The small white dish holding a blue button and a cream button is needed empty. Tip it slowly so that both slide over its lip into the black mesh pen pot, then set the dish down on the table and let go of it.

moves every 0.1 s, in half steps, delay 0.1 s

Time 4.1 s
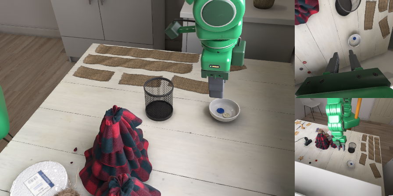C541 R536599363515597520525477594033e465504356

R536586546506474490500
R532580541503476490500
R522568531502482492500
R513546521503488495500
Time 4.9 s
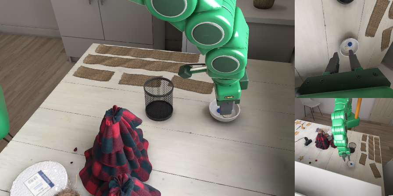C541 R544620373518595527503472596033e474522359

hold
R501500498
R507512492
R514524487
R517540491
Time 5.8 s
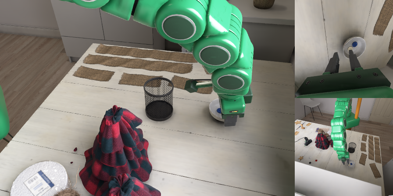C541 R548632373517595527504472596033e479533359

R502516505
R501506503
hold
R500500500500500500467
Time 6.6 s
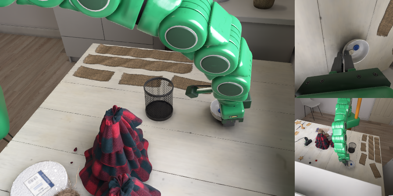C541 R549635373518595527504472596010e479535360

hold
R500486500
R498466499
R494434499500498500500
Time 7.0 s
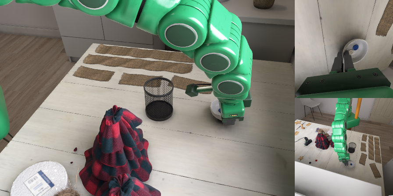C541 R549631373518595527504472596010e479532360

R487406499499494502500
R472396496494486503500
R456402493488480505500
R441422490481478505500
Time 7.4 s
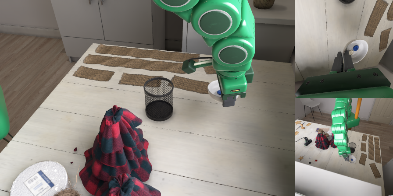C541 R543611372514596524495477597010e472516361

R433442488475476507500
R425456487472474505500
R416470487472476505500
R413474488470478504500
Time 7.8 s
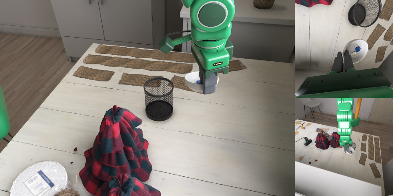C541 R529602370509599509480493598010e465504367

R410482488473478503500e440448549
R421484490478482502500e446458539
R441488494484488500500e457470531
R462494495490494501500
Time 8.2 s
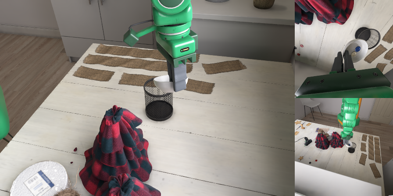C541 R510598368508599491466511593010e450491378

R482496499495496502500
R493498501
hold
hold
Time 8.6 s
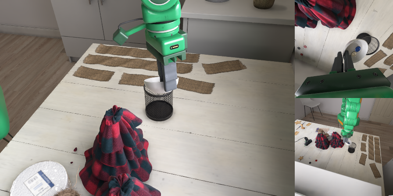C541 R508598367508599489464514592010e448490380

hold
R500498500497500501500
R501496503493500501500
R500494504485500498500
R499492506479500497500
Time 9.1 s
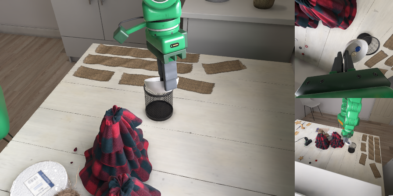C541 R508597368508598483464519591010e448490385

R501490507475498500500
R501490510473496499500
R500494512473496499500
R500496512473496499500
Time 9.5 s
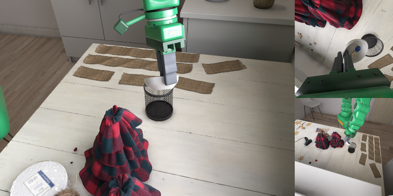C541 R508596370510594466462535586010e447492396

R502496513473494499500
R501494514473494499500
R501494514474494497500
R503494515475492495500
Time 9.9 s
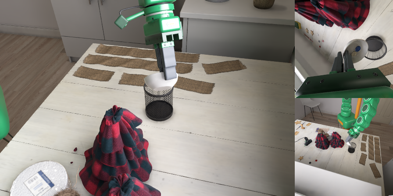C541 R508595373513584447459554574010e444500414

R503494515475492495500
R503494515475492495500
R503494515473494494500
R500494516473494494500
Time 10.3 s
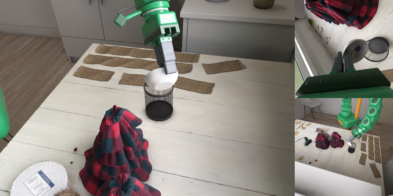C541 R509594377520571433458568560010e439508426

R498496515475494495500
R497498514475494495500e482538540
R498498512476496493500e488532537
R497496514478496494500e490530534
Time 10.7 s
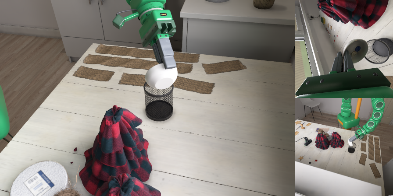C541 R509593380526556422459580544010e435517435

R497498514480496495500e492528530
R498498512482498495500e496524528
R497498510482498495500e499524522
R496498511484500496500e497524521
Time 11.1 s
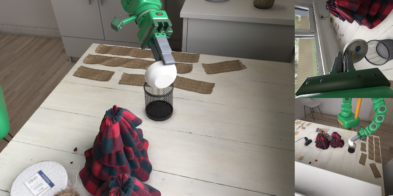C541 R508593382530544415461587531010e434522440

R497496510486500497500e497522517
R499496511487500495500e498522515
R500498509487500495500e501522514
R498500508486500497500e501522514
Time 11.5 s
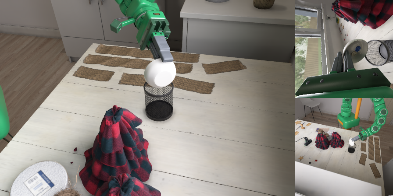C541 R508592385531535412464590523010e434526443

R496500507486500497500e502522513
R497498510488500498500e500522512
R497498510488500498500e503520511
R498498508487500495500e505520512
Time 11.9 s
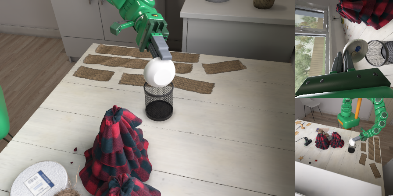C541 R507592387532524408466593513010e434532447

R496498507487500495500e505522512
R498500508488500498500e506522510
R498502508488500498500e508522511
R496502507487500495500e508522511
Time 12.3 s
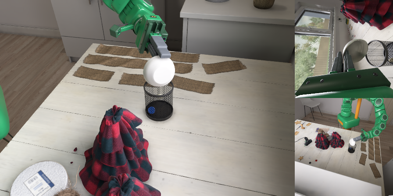C541 R507593388533515407469595504010e435536449

R496500507489500496500e507518508
R499498506492500498500e506510506
hold
hold
